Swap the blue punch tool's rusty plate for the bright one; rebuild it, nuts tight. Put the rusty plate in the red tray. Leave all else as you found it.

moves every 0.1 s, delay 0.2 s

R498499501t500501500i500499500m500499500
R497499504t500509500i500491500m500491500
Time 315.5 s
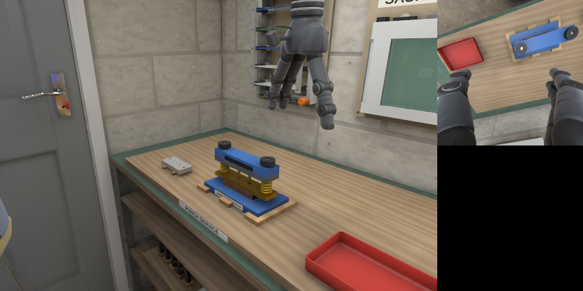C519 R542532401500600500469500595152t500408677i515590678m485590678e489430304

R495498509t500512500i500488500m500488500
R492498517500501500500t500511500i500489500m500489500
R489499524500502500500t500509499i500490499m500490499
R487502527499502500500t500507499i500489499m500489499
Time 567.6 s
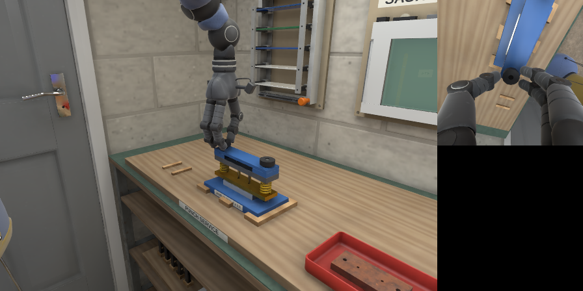C519 R504559437500600500450500413037t500470677i515529678m485529678e478427336

R499499500501447500500
R499499501500447500500e479489513
R499498501500445500500
R498498500500445500500
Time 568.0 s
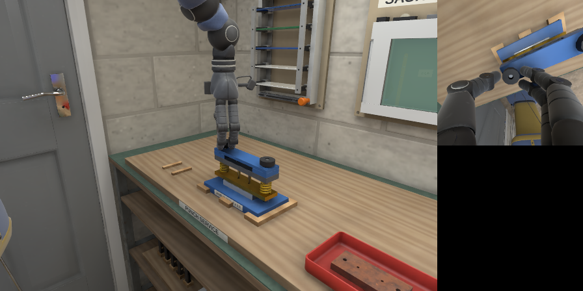C519 R503559437500600500526500403037t500470677i515529678m485529678e470420340

R499499500501445500500e477490514
R499499500501444501500
R498499500500444501500
R498499500500457500500
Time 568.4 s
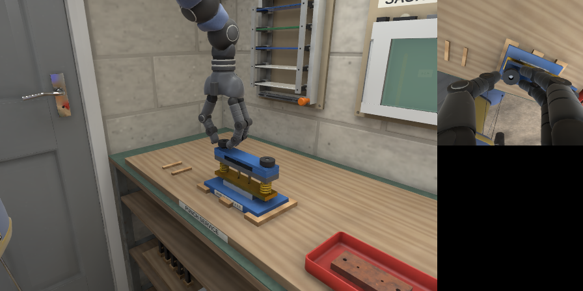C519 R503559437500600500592500462037t500470677i515529678m485529678e456414347

R499499500500479500500
R499498500501494500500
hold
R499499500
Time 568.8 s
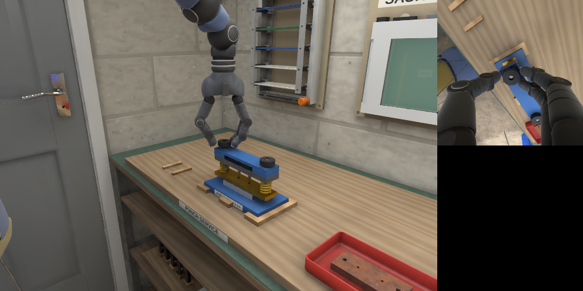C519 R503559437500600499599500511037t500470677i515529678m485529678e451412351

Rt500505500i500495500m500495500
Re506503501
R498499501499501500500t500505500i500495500e509504498
Rt500505500i500495500m500495500e511505497
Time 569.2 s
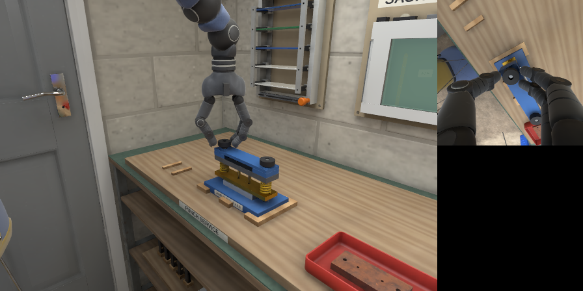C519 R503559437500600500599500511033t500472677i515527678m485527678e452412350

R499499501500501500500t500499500i500495500m500500501e511505496
R499499500500502500500t500499500i500495500m500500499e512505495
R498499500500505500500t500504499i500499499m500497499e515507493
R498499501500509500500t500509497i500496498m500494498e520510490
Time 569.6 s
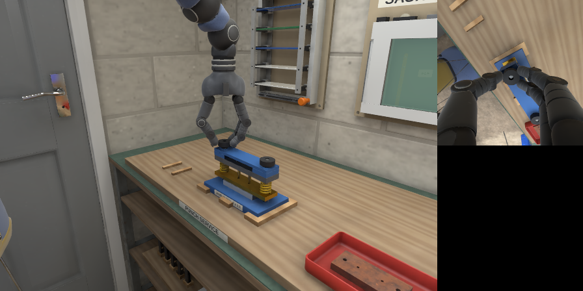C519 R503559437499600500599501510027t500474677i515523678m485525679e455413348

R498499501500518499500t500512496i500493497m500491498e532517485
R499499501500530499500t500509497m500492498e542523481
R499499501500540500500m500491498
R499499501499547500500t500509497i500493498m500490497
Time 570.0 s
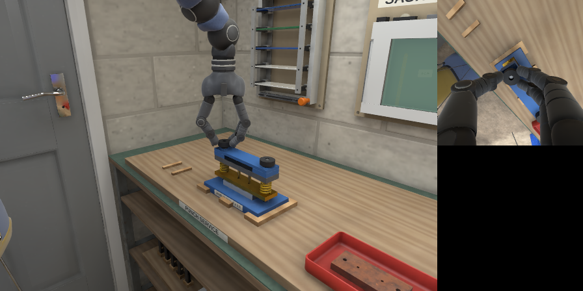C519 R503559437500600500600500495025t500476676i515522678m485525678e463417343

R499499501499551500500t500510497
R499499501499553500500
R499499501500553500500
R499499501500553500500
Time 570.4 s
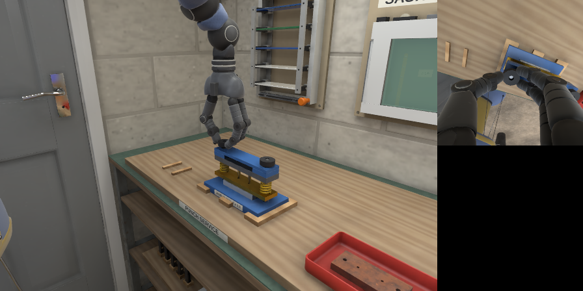C519 R503559437500600500569500428024t500476676i515522678m485525678e478427336

R498499500499553500500
R498499501499552500500e516518498
R498499501499552500500
R498499500499553500500
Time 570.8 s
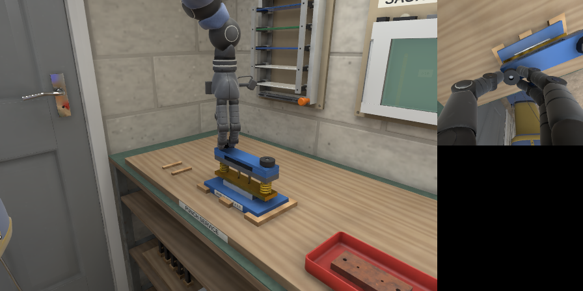C519 R504559437499600501507501400024t500476676i515521678m485525678e485433333

R498499501499553499500e516518498
R498499501499551499500
R498499501500549500500e509511500
R498499501500546500500
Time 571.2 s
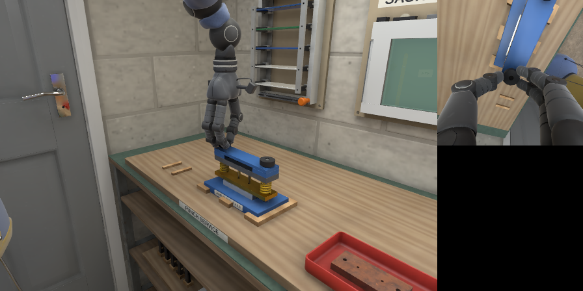C519 R504559437500600500435500424024t500476676i515521678m485525678e492440331

R497499501500543500500e507511500
R498499501500545500500
R498499501500548500500
R497499502499550500500e511517502
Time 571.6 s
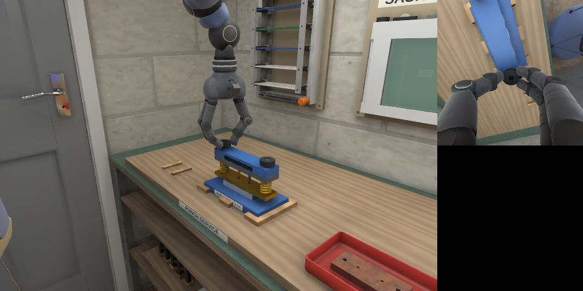C519 R504559436500600500402500482024t500476676i515521678m485524678e495444329

R498499502499550500500
R498499502500550500500e510515501
R498499502500551500500
R498499502500550500500
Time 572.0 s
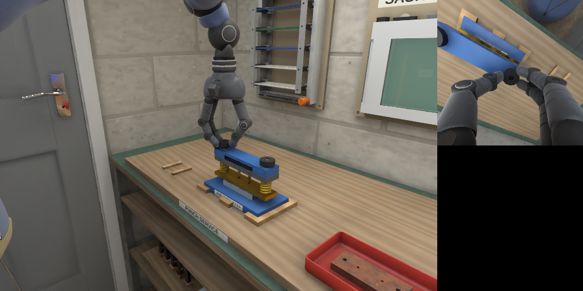C519 R504559436500600500419500559024t500476676i515521678m485524678e501452329

R498499502500550500500e508515501
R498499502500549500500
R498499502500546500500
R498499502500545500500e500501503
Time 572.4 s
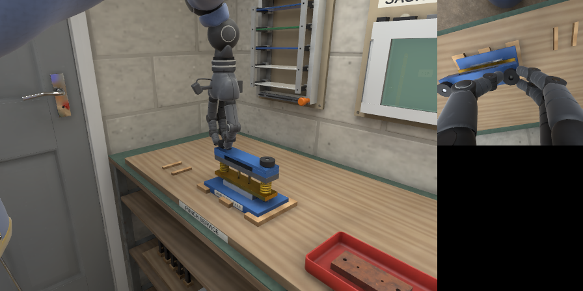C519 R504560436500600500472500596024t500476676i515521678m485524678e504457328

R498499502499544500500e495493503
R498499502499543499500
R499499502500531500500
R499499501501514500500
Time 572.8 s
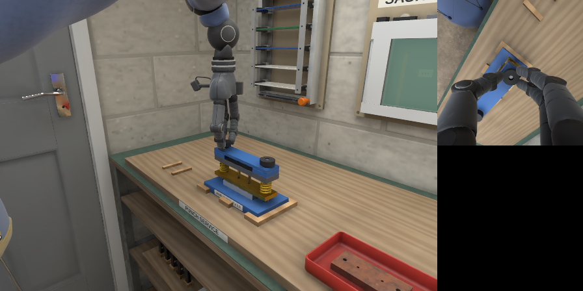C519 R503560436500600500538501593024t500476676i515521678m485524678e504458329

hold
hold
Rt500509497i500495499m500492498e496493503
R499499501500499500500t500504499i500498499m500496499e494489503
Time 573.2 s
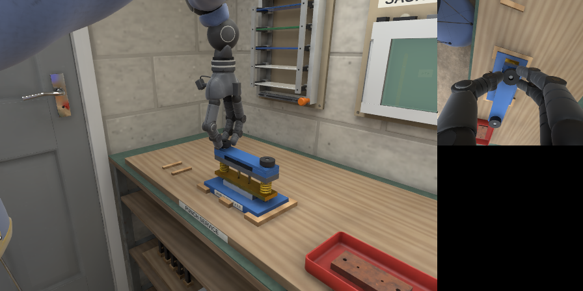C519 R503560436500600500562500578024t500476677i515521678m485524678e505460328

R499499501500496500500t500499500i500501500m500501500e492486503
R499499501500491500500t500498500i500502500m500502500
R499499501500480500500t500497500i500503500m500503500
R499499500500468500500t500497500i500504500m500504500
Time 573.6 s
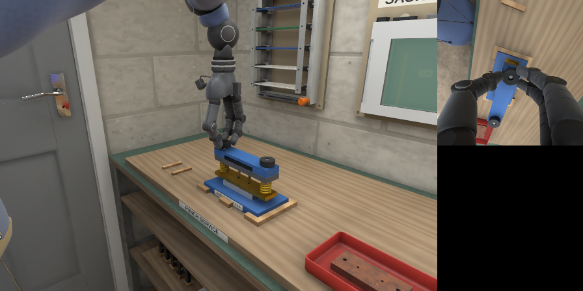C519 R503560436500600500560500580026t500475677i515521678m485525678e503456329

R500499500500458500500t500496500i500506500
R500499501501451500500
R499498501501449500500
R499498500500449500500i500502500e490485502
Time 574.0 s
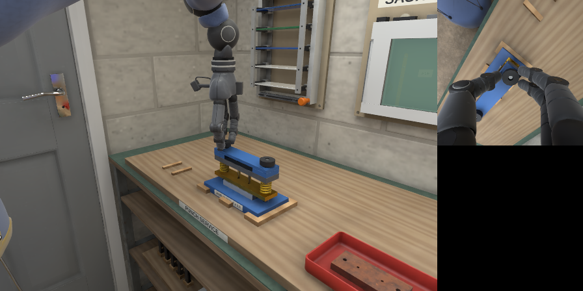C519 R503560436500600499521501598034t500471677i515526678m485528678e501453329

R499499500500449500500
R499499501500449500500e489485503
R499499501501449500500
R499499501501449500500e488485503
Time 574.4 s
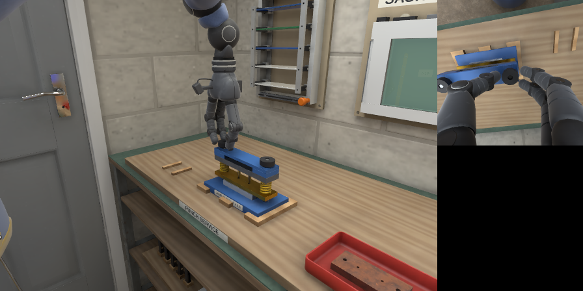C519 R503559436500600500441500581038t500469677i515529678m485529678e496445330

R499499501500449500500
R499498501500449500500
R499498501501449500500e487485504
R499499500501449500500
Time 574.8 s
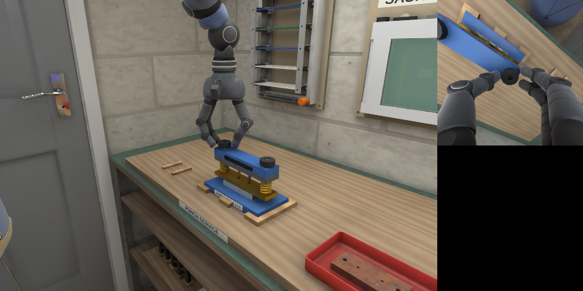C519 R503560437500600500402500518038t500469677i515529678m485529678e490438332

R499499501501449500500
R499499501500448500500e483485507
R499499501500447500500
R498498501501446500500
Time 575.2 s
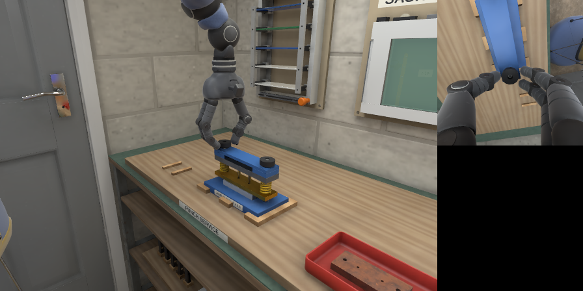C519 R504560437500600500411500454038t500469677i515529678m485529678e486433333

R498499501501446500500e481485508
R499499500501447500500
R499499501500447500500
R499499500500446500500e480487512
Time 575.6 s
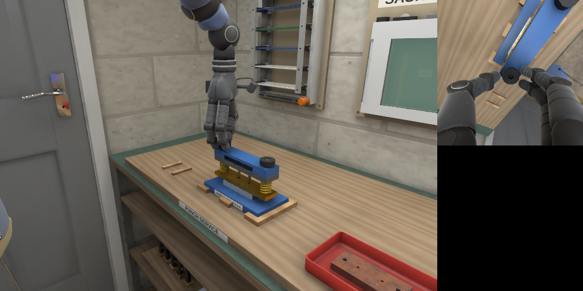C519 R504560437500600500480500402038t500469677i515529678m485529678e475424337

R499499501501446500500
R498498500501447500500
R498499500501447500500e478489514
R498499500500446500500
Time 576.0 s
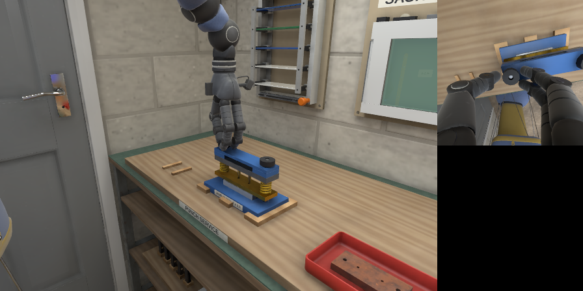C519 R503560437500600500547500412038t500469677i515529678m485529678e468420341

R499499500500446500500
R499499500500447501500
R499499500500457501500
R499498500501477500500
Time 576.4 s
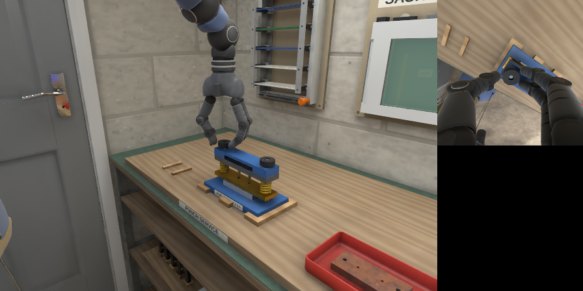C519 R503560437500600500596500472038t500469677i515529678m485529678e457414347

hold
hold
hold
R498499501t500506500i500495500m500495500
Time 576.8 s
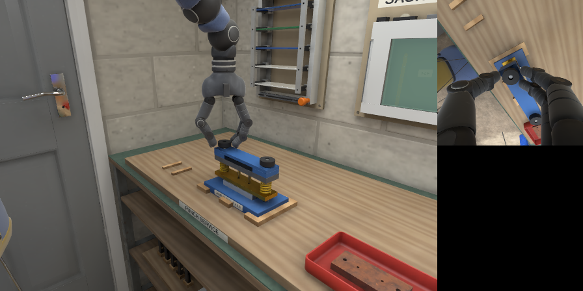C519 R503559436500600500599500512038t500469677i515529678m485529678e452413350

Re506504500
R498498501500501500500t500506500i500495500m500495500
Rt500506500i500495500m500499500
R498499501500502500500t500501500i500495500
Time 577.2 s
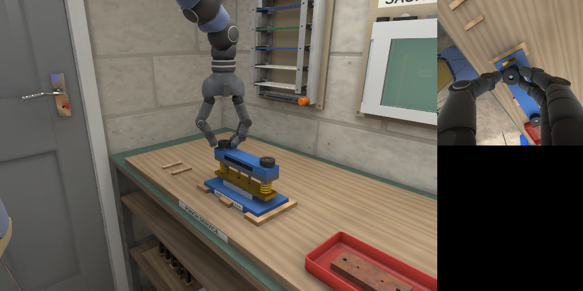C519 R503560437500600500599500512031t500473677i515526678m485526678e453413349

R498499501500503500500i500495500
R499499501500507500500t500504498i500499499m500497499
R499499501499513500500t500508497i500497498m500494498
R499499501499524500500t500510497i500496498m500492498
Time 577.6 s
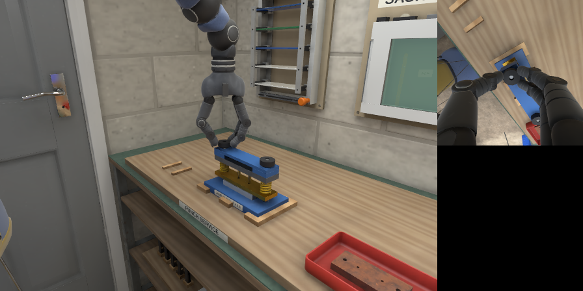C519 R503559437499600500600501509027t500475677i515523678m485527678e454413348

R499499501500535499500
R499499500500544499500i500495499
R499499501500550500500t500510497i500494498m500492498
R500499501499552500500t500510497i500493498m500491498
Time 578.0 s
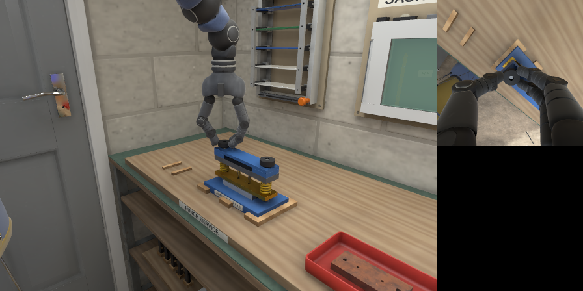C519 R503559437500600500595500467024t500477676i515522678m485526678e461416344

R499499501499553500500t500511496m500490497e523515491
R499499501499553500500i500493498
R499499500500553500500
R499499500500553499500
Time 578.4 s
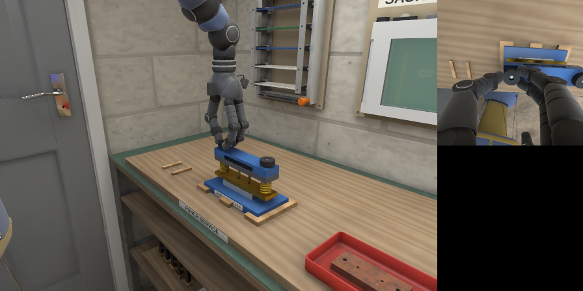C519 R503560437499600500545500411024t500477676i515522678m485525678e471422339

R499499500499553499500e520516494
R498499500499553500500
R498499501499553500500
R498499500500553500500e519518495
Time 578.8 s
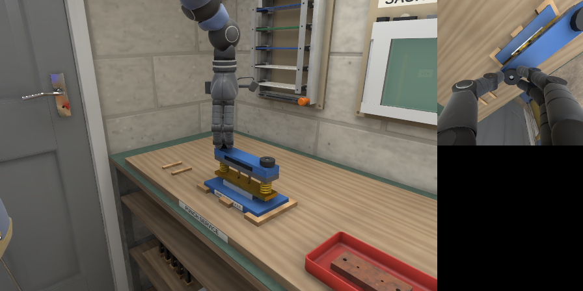C519 R504560437500600501469501405024t500477676i515522678m485525678e480428335

R497499500500553500500
R497499501499553500500
R497499501499552500500e517519499
R497498501499552500500
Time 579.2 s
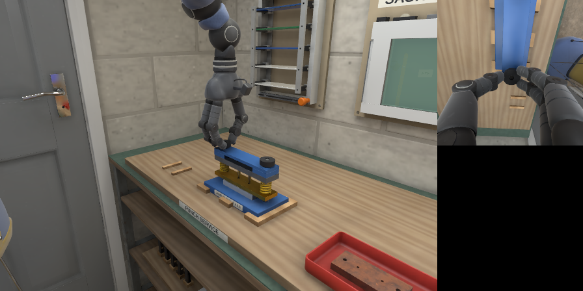C519 R504560436500600501416501446024t500477676i515522678m485524678e486434332

R497499501500551500500e514517498
R497499501500551500500
R497498502500550500500
R498499502499550500500e513518501
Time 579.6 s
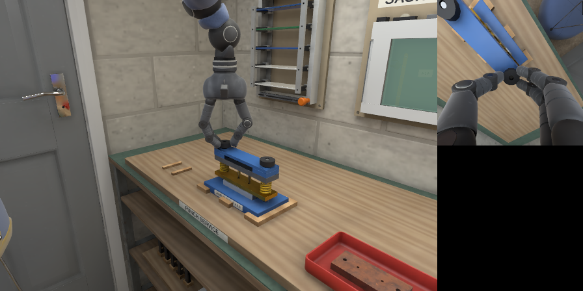C519 R504560436500600500402500520023t500477676i515521678m485524678e493441330

R497499502499550500500
R497499502500550500500e511516500
R497499502500550500500
R498499502500551500500
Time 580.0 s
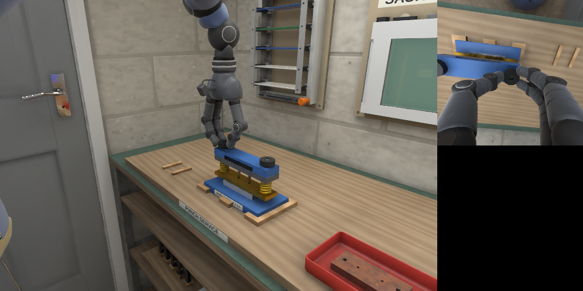C519 R504560436500600500441501581023t500477676i515521678m485524678e498448329

R498499503500551500500e509517501
R498498503500550500500
R498498503500550500500m500493498
R498499502500541500500e506511502
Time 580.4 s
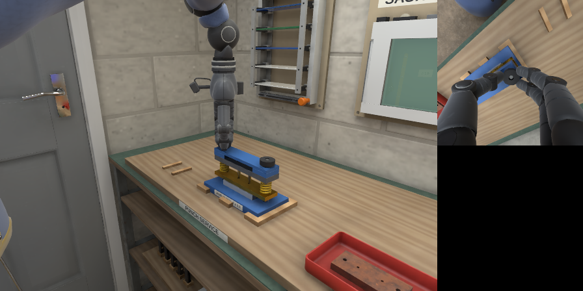C519 R503560436500600500512500599023t500476676i515521678m485524678e502455329

R498499502500522500500
hold
hold
Rt500509497i500495498m500494498
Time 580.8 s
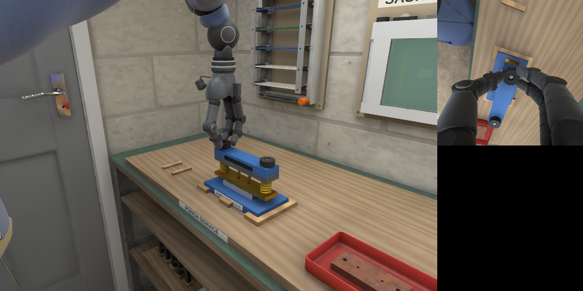C519 R503560436500600500563500577023t500477676i515521678m485524678e505459328

Rt500504499i500498499m500498499e495492503
R499498502500496499500t500499500i500501500m500501500
R499498502500491499500t500498500i500502500m500502500e494491503
R499499501500479500500t500497500i500503500m500503500
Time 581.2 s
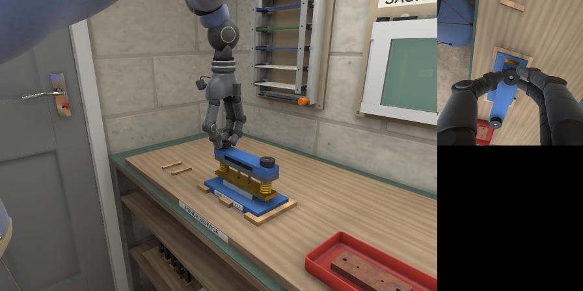C519 R503560436500600500563500578025t500476677i515521678m485525678e503456329

R499499501500467500500t500497500i500505500m500504500
R500499500500458500500t500495499i500506500m500504500
R500499500500452500500m500502500
R500499501500449500500e492488502
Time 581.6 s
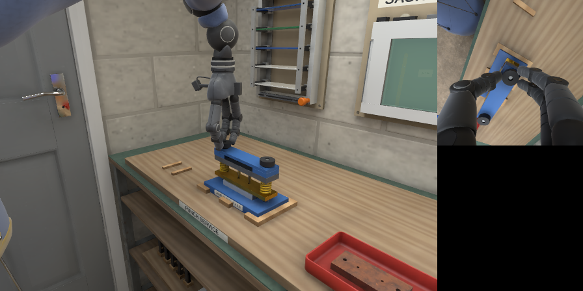C519 R503560436500600500538500592031t500472677i515524678m485527678e501453329

R499499501500448500500
R499499501500449500500t500500501e490486502
R499499501500449500500
R499499500500449500500e488485503
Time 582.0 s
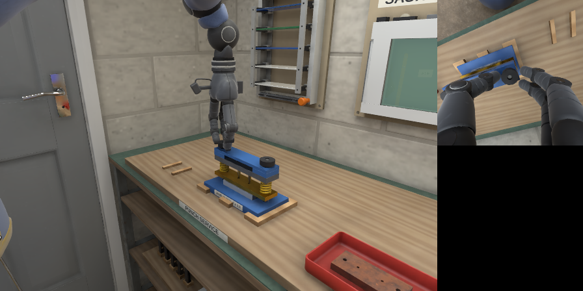C519 R503560436500600500458501591038t500468676i515529678m485529678e497446330

R499498500501449500500t500501500
R499499501501449500500e488485503
R499499501500449500500
R499499501500448500500
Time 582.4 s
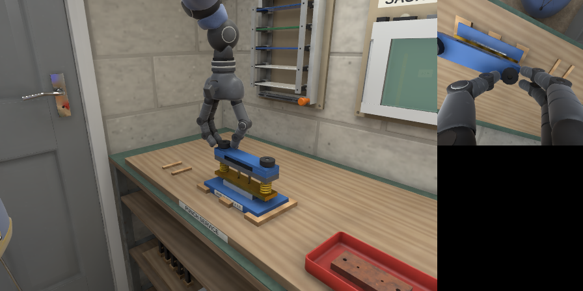C519 R504560436500600500407500538038t500469677i515529678m485529678e491439331

R499499501500448500500e485485506
R499499501500448500500
R499498501501448500500e483484507
R499499500501447500500
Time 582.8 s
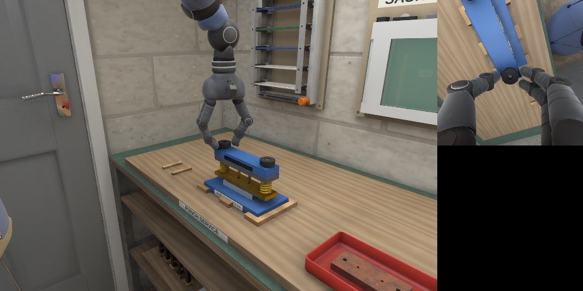C519 R504560437500600500404500472038t500469677i515529678m485529678e486434333

R499499500500446500500
R498499500500446500500e481486510
R498499501501446500500
R498498501501446500500
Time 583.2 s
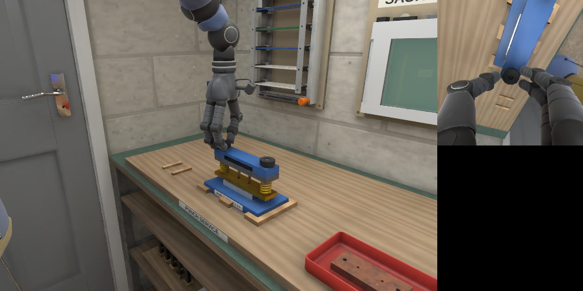C519 R504560437500600500452500412038t500469677i515529678m485529678e478427336

R499498500500447500500e479487512
R499499500500447500500
R499499501500446500500e478489514
R499499500500446501500
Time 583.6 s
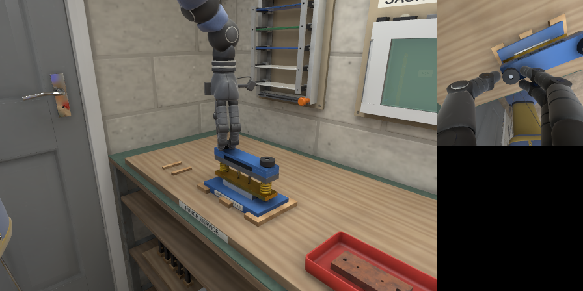C519 R503560437500600500529500404038t500469677i515529678m485529678e469420340

R499499500501446501500e477491515
R499499500501447500500
R498499500501447500500
R498498500500456500500
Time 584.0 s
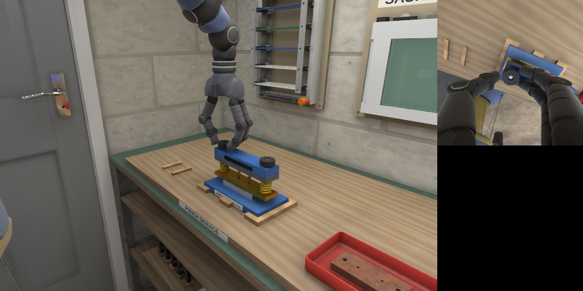C519 R503560437499600500589501454037t500469677i515529678m485529678e459415346

R499499500500477500500
hold
hold
hold
